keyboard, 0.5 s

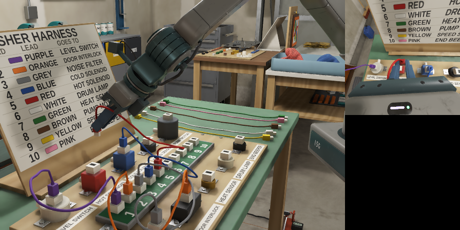R -155 260 758, -66 73 18, 32 6 94, 15. Base. Camera 417, 0 30 95, 100 0 0

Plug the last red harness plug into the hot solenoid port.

> a14 f32 s15 i3 e7 l1 x15
